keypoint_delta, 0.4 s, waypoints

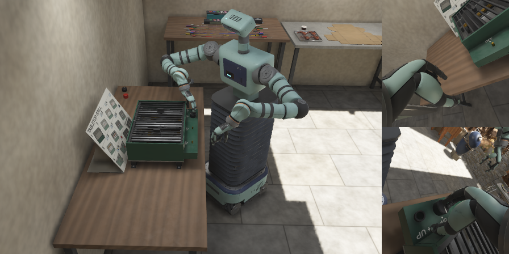R 9 1039 1594, 1 100 0, 50 -1 -87, 49, tips 13 9 104, 18 70 106, 4 71 106. L 144 966 1190, 0 100 0, 94 0 34, 31, tips 13 -9 105, 12 -69 106, 5 -36 62. Base. Camera 1176, 1 59 81, 100 -1 0

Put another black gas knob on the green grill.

R502497500500499498496500506t500500500i500500500m499500499 L501499501500500500500500500t500500500i500500500m500500500 B500500500
